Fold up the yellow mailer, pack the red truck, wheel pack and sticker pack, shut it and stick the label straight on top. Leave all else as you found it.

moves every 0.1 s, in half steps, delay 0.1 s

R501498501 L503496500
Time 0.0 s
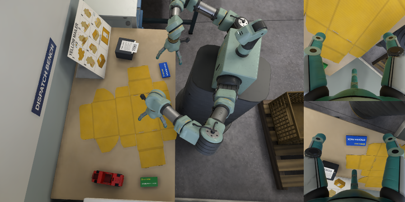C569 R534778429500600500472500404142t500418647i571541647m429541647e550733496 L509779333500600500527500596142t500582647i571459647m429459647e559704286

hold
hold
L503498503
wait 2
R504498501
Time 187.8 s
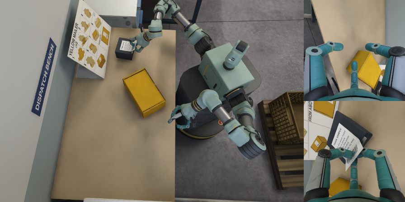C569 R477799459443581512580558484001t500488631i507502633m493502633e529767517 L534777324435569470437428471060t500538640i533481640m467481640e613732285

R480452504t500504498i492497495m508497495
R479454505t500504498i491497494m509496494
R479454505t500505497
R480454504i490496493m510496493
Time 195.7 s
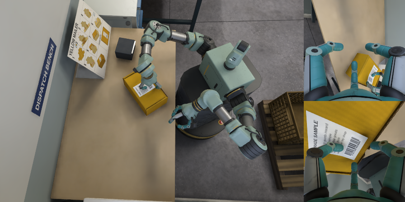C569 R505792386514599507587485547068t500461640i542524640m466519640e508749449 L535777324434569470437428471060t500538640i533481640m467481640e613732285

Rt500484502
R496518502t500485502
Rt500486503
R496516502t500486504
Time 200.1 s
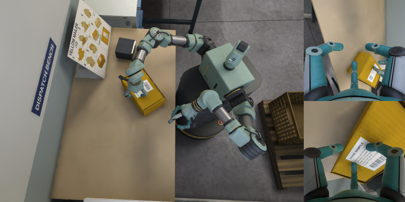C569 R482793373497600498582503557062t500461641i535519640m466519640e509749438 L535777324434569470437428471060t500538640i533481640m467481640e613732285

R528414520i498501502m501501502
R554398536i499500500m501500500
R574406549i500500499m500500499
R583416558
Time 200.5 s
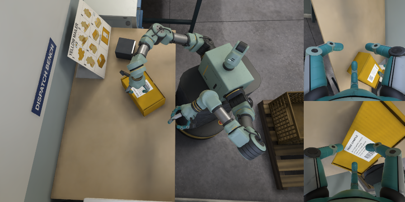C569 R487781376497600498582504557061t500461641i533520642m467520642e512742440 L534777324435569470437428471060t500538640i533481640m467481640e613732285

R584426559
R584428559m499500500e525464558
R586428560
R583432558
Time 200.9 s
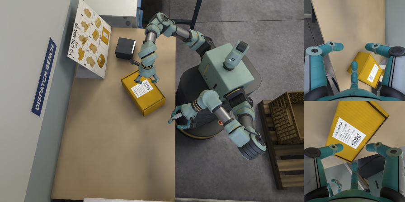C569 R500769385496600498582504557061t500461641i533520641m467520641e516734450 L534777324435569470437428471060t500538640i533481640m467481640e613732285

R562450541
hold
hold
hold
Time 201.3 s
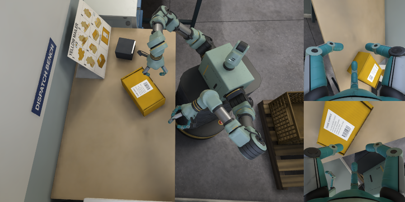C569 R509761392496600498582504557062t500461641i533520641m466520641e520729457 L535777324434569470437428471060t500538640i533481640m467481640e613732285

hold
hold
hold
hold
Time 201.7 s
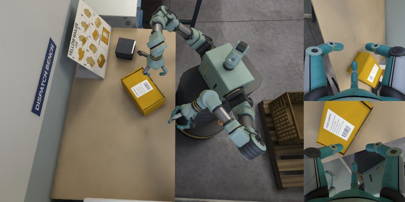C569 R509762392497600498582504557062t500461641i533520641m466520641e521729457 L534777324435569470437428471060t500538640i533481640m467481640e613732285

hold
hold
hold
hold
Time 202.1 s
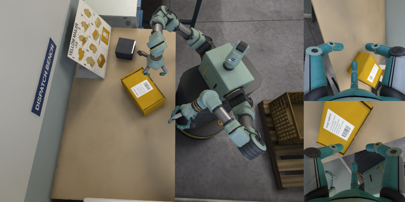C569 R509762392497600498582504557062t500461641i533520641m466520641e521729457 L534777324435569470437428471060t500538640i533481640m467481640e613732285

hold
hold
hold
hold
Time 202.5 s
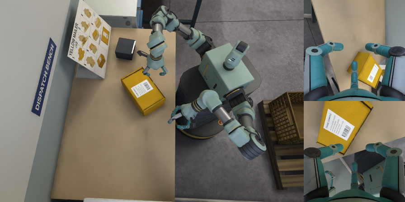C569 R509762392497600498582504557062t500461641i533520641m466520641e521729457 L534777324435569470437428471060t500538640i533481640m467481640e613732285

done
